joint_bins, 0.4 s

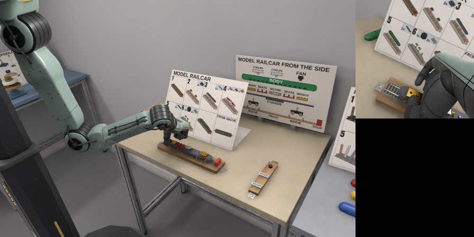R joints 57 2 108 39 -97 -43, 413 -245 52, 0 27 -96, 100 1 0, 14, tips 22 33 129, 23 79 131, 8 53 85, -13 50 75. Torso joints 728. Base. Camera -256 -928 723, 62 60 -51, 64 -76 -12

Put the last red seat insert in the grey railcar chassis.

92 108 176 101 143 181 47 128 126 128 128 130 128 128 127 130 128 127 129 128 128 128 128
